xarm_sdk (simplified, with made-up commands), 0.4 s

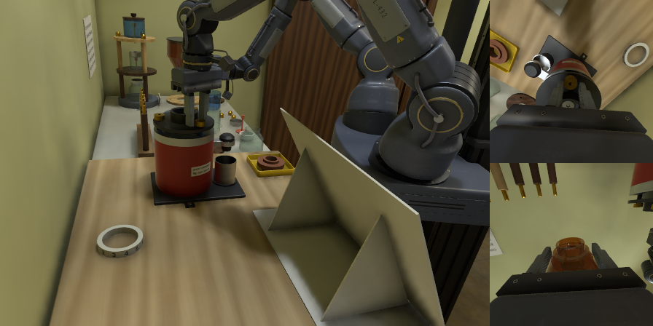R 621 -247 261, 82 57 0, -57 82 0, 79. L 538 52 207, 0 -1 -100, 65 76 0, 29. Base. Camera 406 836 470, 1 -91 -42, -100 -5 7
right.set_servo_cartesian([620.7, -247.2, 261.2, 28.3, 89.9, 62.8])
right.set_gripper_position(611)
left.set_servo_cartesian([538.1, 51.6, 206.8, -179.8, 0.3, 139.6])
left.set_gripper_position(222)
base.move(0.0, 0.0, 0.0)

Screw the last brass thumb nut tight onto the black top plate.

right.set_servo_cartesian([620.0, -246.0, 262.4, -1.0, 89.9, 33.5])
right.set_gripper_position(598)
left.set_servo_cartesian([519.0, 59.2, 206.6, -180.1, 0.1, 139.6])
left.set_gripper_position(217)
base.move(0.0, 0.1, 0.1)
